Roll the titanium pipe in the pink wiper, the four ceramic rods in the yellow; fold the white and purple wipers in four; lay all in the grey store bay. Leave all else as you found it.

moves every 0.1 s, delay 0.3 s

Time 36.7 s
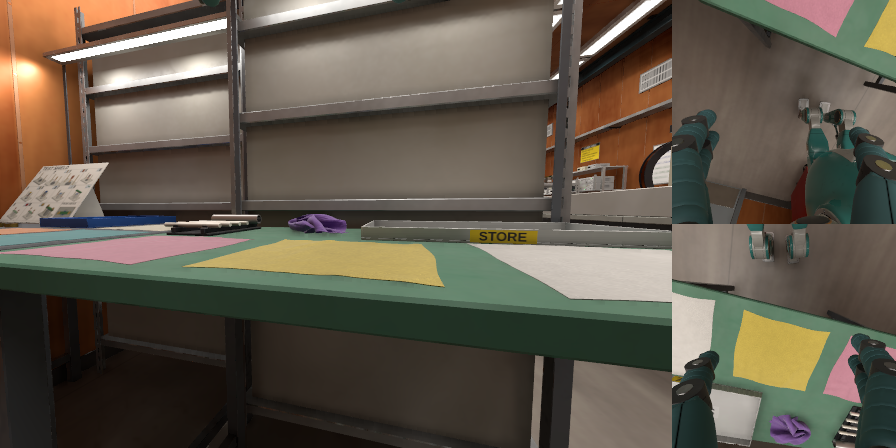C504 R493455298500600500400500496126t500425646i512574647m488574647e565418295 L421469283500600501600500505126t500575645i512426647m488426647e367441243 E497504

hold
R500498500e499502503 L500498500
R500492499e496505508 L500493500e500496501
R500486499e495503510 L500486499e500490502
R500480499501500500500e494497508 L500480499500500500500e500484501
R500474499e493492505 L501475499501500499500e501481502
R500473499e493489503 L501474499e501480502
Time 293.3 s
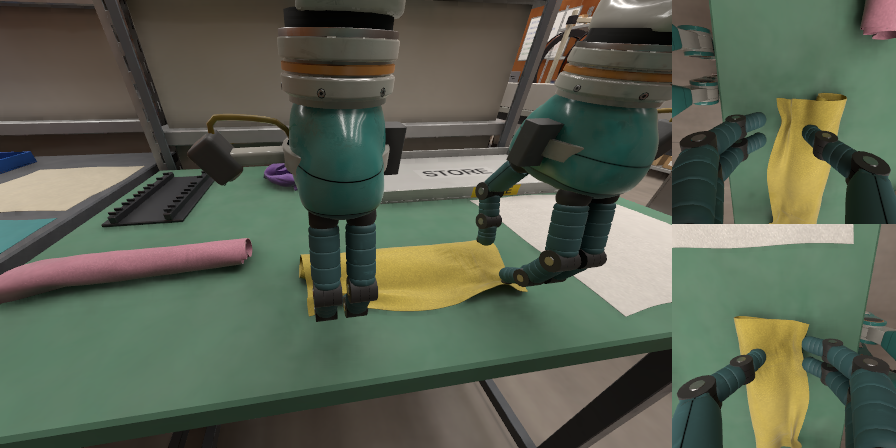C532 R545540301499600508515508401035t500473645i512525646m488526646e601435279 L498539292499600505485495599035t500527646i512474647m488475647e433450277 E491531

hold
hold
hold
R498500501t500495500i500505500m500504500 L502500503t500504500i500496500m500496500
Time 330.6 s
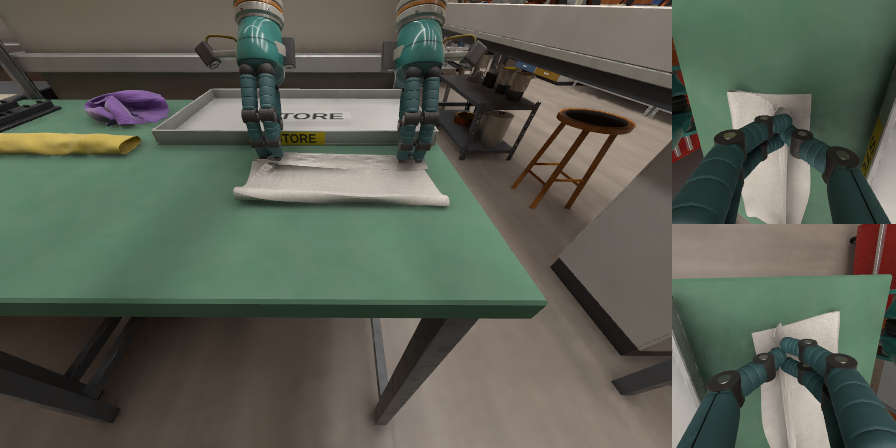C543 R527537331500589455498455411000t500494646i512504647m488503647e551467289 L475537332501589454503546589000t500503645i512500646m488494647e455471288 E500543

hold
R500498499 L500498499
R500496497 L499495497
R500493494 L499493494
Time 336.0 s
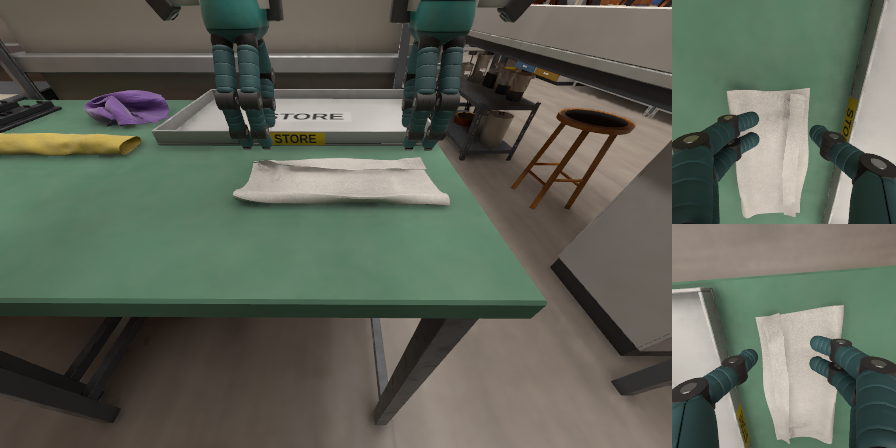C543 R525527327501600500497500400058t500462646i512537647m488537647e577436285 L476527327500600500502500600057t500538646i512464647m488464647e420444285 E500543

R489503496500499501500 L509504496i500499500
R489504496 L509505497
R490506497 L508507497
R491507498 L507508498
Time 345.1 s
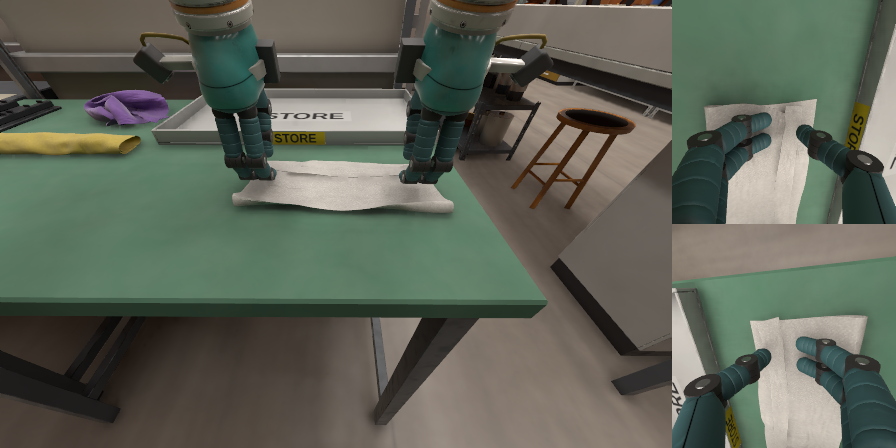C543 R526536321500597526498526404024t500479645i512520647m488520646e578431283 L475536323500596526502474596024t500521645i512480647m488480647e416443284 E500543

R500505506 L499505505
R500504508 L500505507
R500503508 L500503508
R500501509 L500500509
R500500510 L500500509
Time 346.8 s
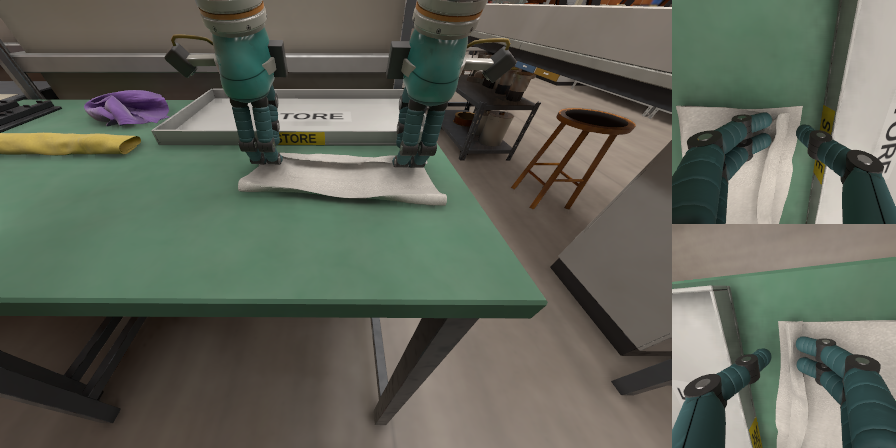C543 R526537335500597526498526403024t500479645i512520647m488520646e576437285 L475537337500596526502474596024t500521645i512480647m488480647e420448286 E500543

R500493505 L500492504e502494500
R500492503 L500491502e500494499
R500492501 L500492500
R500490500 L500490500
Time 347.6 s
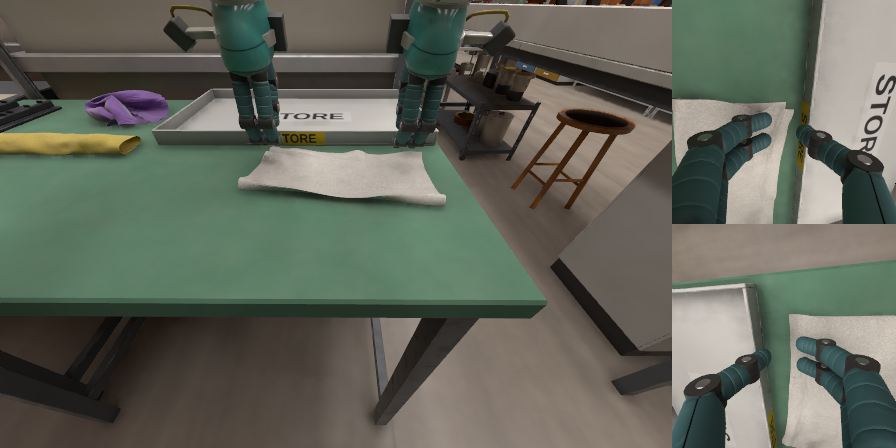C543 R526532339500597526498526404024t500479645i512520647m488520646e576436285 L475532340500596527502473596024t500521645i512480647m488480647e421445286 E500543

R499495499 L500495499
L500497499
hold
hold
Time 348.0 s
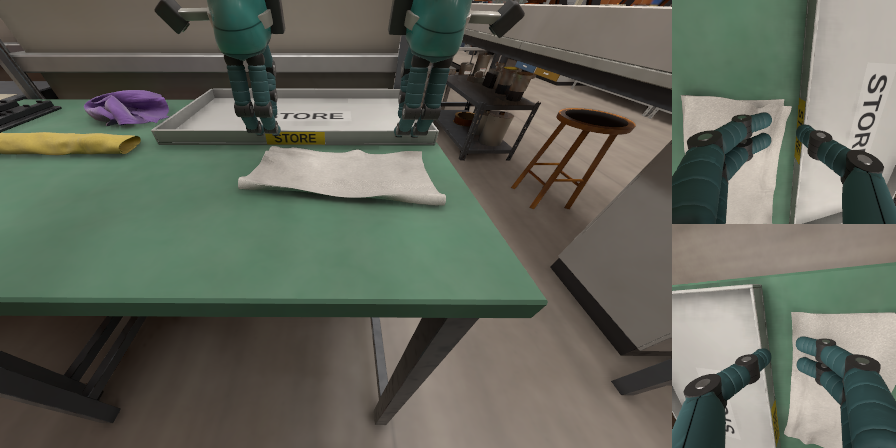C543 R526528339500597526498526404024t500479645i512520647m488520646e576433284 L475528340500596527502473596024t500521645i512480647m488480647e420443285 E500543

hold
R500500495500504501500t500504500i500496500m500497501 L504500500499504500500t500496500i500504500m500504500
R501500490499508502500m500496500 L508500500498508501500t500494498i500506498m500505498
R501499486498512502500t500501500i500499500m500501500 L512500500498511502500t500498500i500503500m500503500
R501499483498514503500t500506498i500495498m500495498 L514500500498514503500t500493498i500506498m500506498
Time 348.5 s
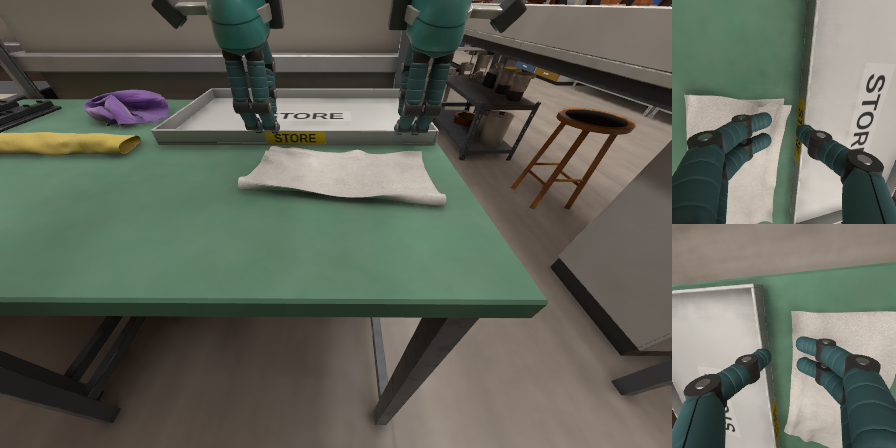C543 R526527339500597526498526404024t500479645i512520647m488520646e577432284 L475527339500596527502473596024t500521645i512480647m488480647e420442285 E500543

R501499483498515503500t500501500i500499500m500498500 L516500500497516503500t500485494i500511496m500512496
R501500483498516503500t500505499i500496499m500496499 L517500500497516503500t500498500i500502500m500501500
R501500484498516504500t500508497i500493498m500494498e500492496 L518500500498516503500t500506503i500496502m500496502
R501500485498516504500t500499501i500501501m500500501 L518499500498516503500
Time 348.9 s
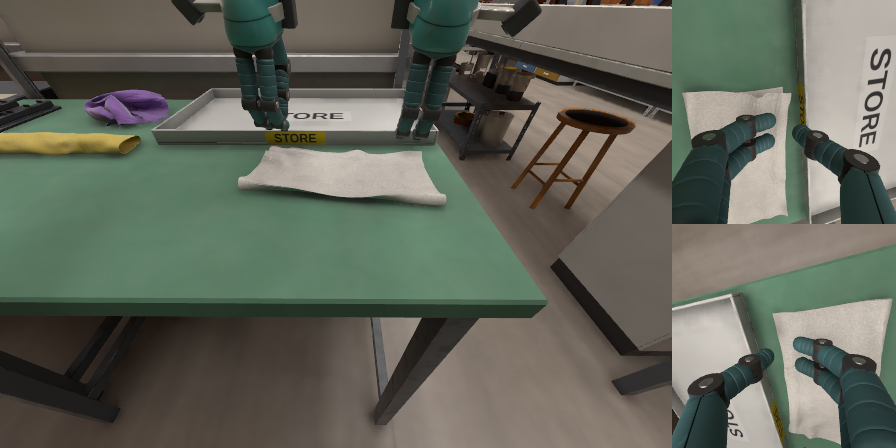C543 R526527332500597524478524405016t500484645i512515646m488517646e578429282 L480527339501597523522477595012t500514644i512486645m488486645e425444287 E500543

R501499485498516503500i500503501 L518499500497516503500
R501501485498516503500 L518502499497516503500
R501500487498515503500 L518501500498515503500
R501500488498515504500m500501500 L519499500498515503500
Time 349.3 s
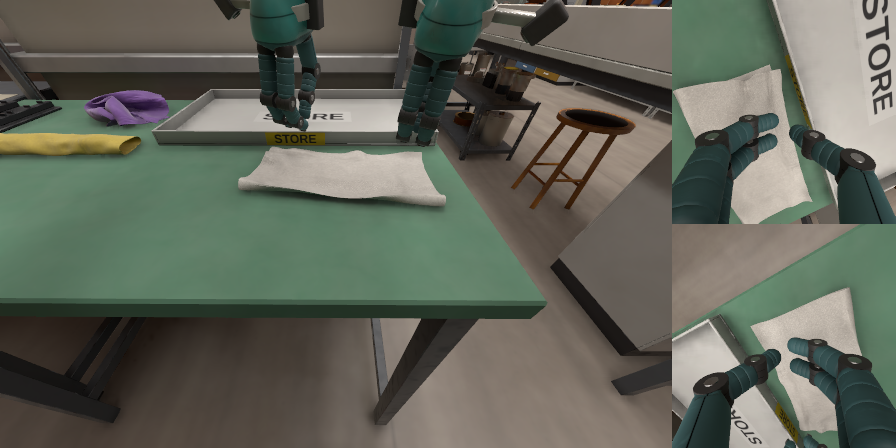C543 R527527326501598522457520412007t500489643i512511645m488513645e578427281 L487527340501598520542482589013t500515645i512486646m488485646e430446288 E500543

R501500489498516504500 L519499500497516502500
R501500489498516503500e499494498 L520500499497516502500
R501500490497516502500e498494498 L520501499497516502500
R501501490497515502500e499497499 L521501499497516501500
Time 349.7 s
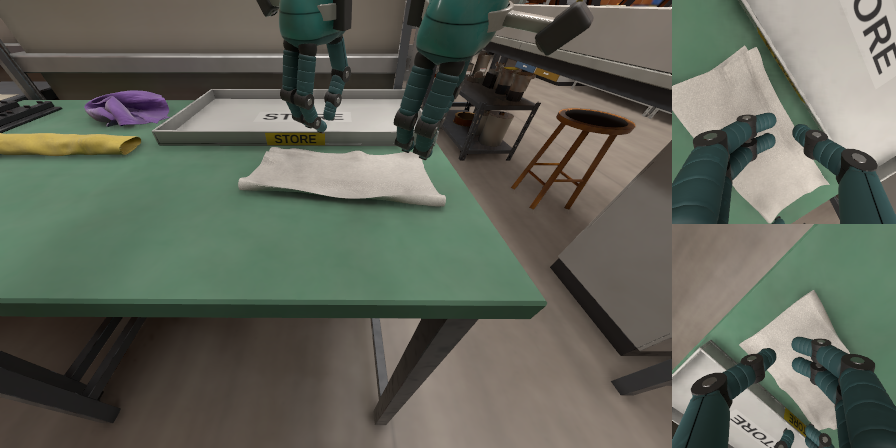C543 R529530319500598519437515423015t500484646i512516646m488515647e582428279 L497530339500599515562488577016t500517646i512484647m488484646e440451288 E500543

R502501491498515502500e500497499 L521501499496516500500
R502503491497516502500e500498499 L522503497496516500500
R501502492497516502500 L523502497497516501500
R501502493498516502500 L523501498497516501500
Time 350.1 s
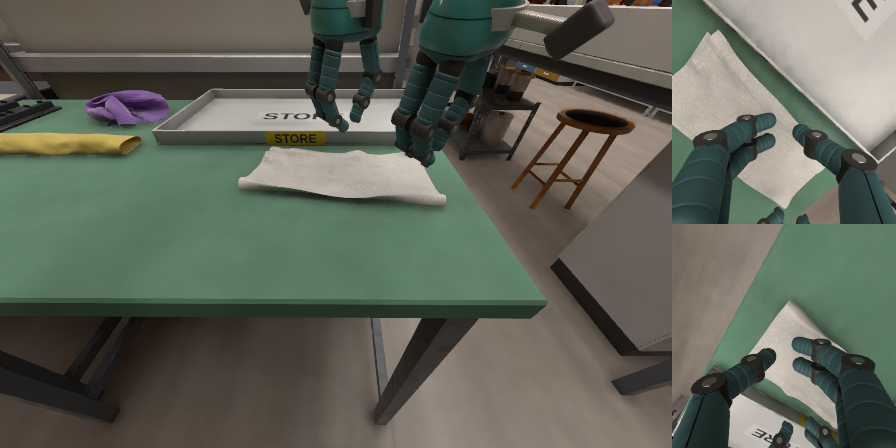C543 R528527315501599515420510441015t500484646i512516646m488516647e579423279 L504527339501599510580493560016t500517646i512484647m488484646e447452289 E500543

R502505492497516502500 L522505497496515501500
R501504494497516502500 L522504498497516501500
R500504497498516502500 L521505498498516500500
R500507497498515501500 L519507497498516500500
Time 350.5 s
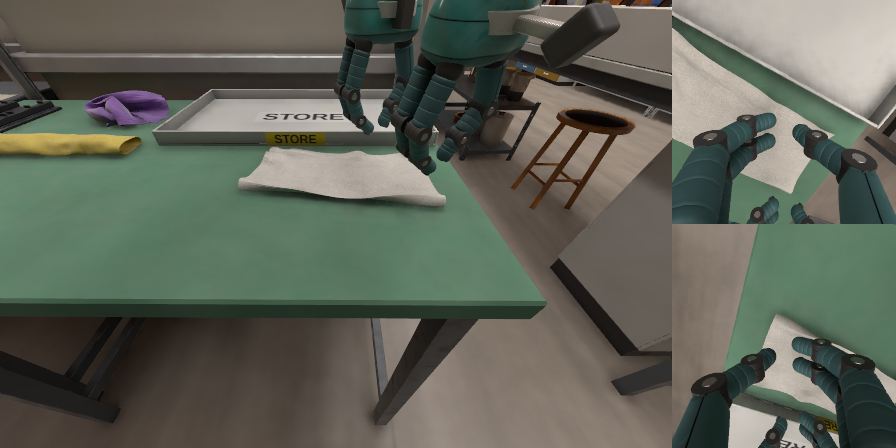C543 R530531310501599512408505461015t500484646i512516646m488516647e581425278 L516531337501600504592497539016t500517646i512484647m488484646e461459287 E500543

R501510498498515501500e495503503 L518510497498516500500
R501512498498515501500e494504504 L518512497499516500500
R500511499498513501500e496505504 L512510498500511500500e534516480
R500508499499509501500 L506505499500506500500e526511482
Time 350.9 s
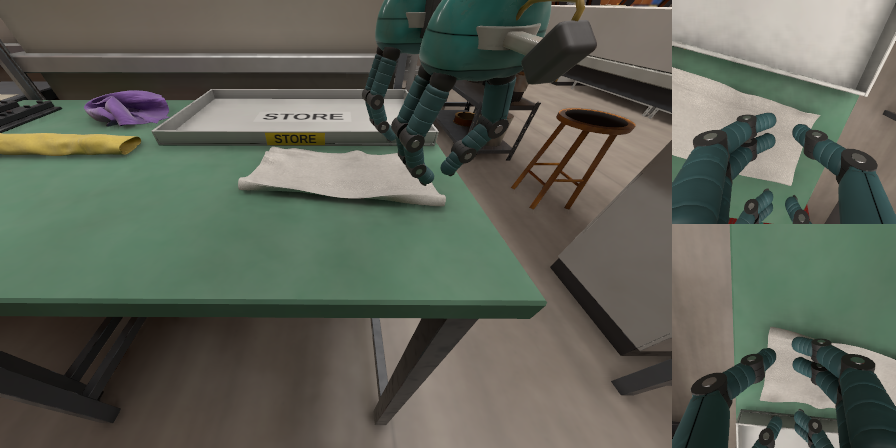C543 R529531309501600508401502485015t500484646i512516646m488516647e579424279 L523531337500600499599500516016t500517646i512484647m488484646e473462284 E500543

R500504500 L501502500e515506488
Le505502495
R500500500500500500500 L500499501501500500500e500499499
Le499500499
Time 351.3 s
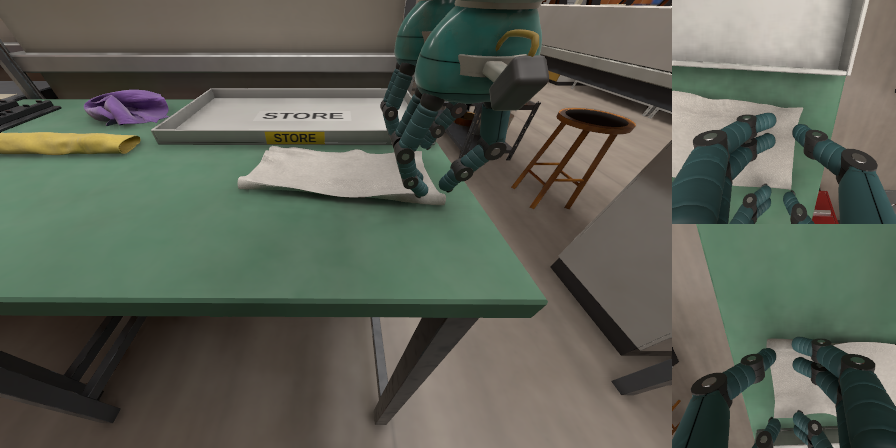C543 R529535309500600505400500504015t500484646i512516646m488516647e577425281 L528534336500600498600500499016t500517646i512484647m488484646e487468275 E500543

hold
hold
hold
hold
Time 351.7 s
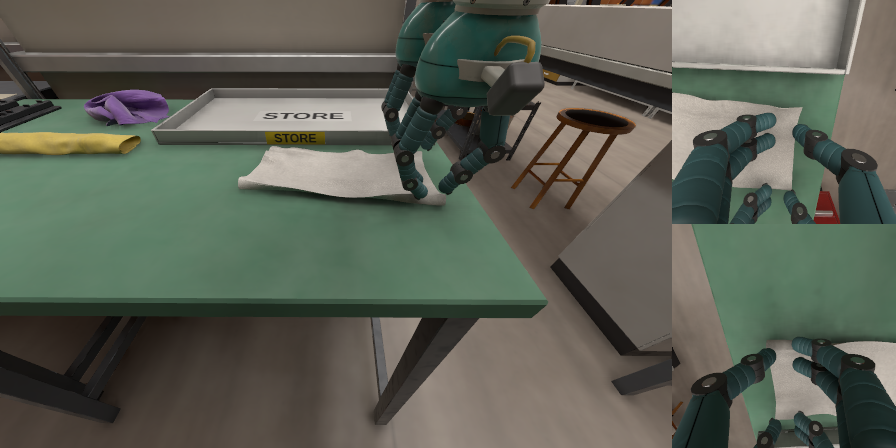C543 R529535309500600505400500505015t500484646i512516646m488516647e577426281 L528534336500600498600500498016t500517646i512484647m488484647e489469274 E500543

hold
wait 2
R500501500 L500502500e491497507
R501503501 L500503499e483495512
R501504501499500500500 L499505499500501500500e484497511
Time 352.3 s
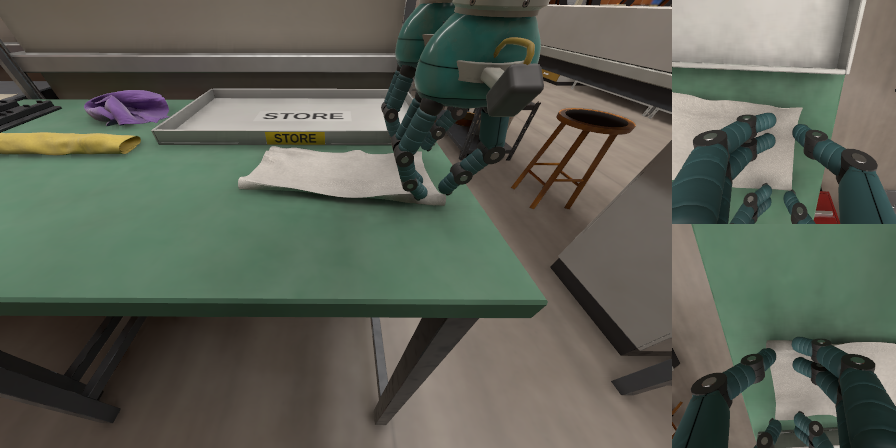C543 R529536309500600505400500505015t500484646i512516646m488516647e577426281 L528535336500600498600500498016t500517646i512484647m488484646e489469274 E500543

R501505501 L501506498501502500500e488500507
R501505501 L501507498e492501505
R501504502499500500500 L500506499501501500500e494501503
R501504501 L500506499
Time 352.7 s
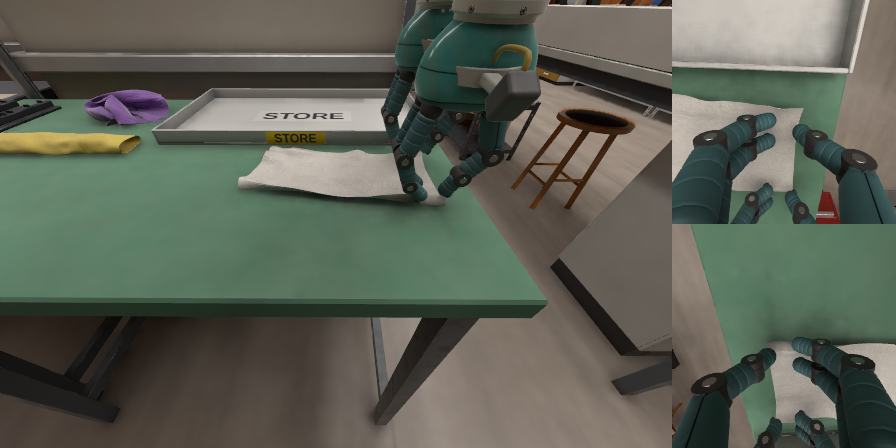C543 R529537309500600504400500505015t500484646i512516646m488516647e577427281 L528536336500600499600500497016t500517646i512484647m488484647e484468278 E500543

R500502501 L501504499
hold
R500501500
hold
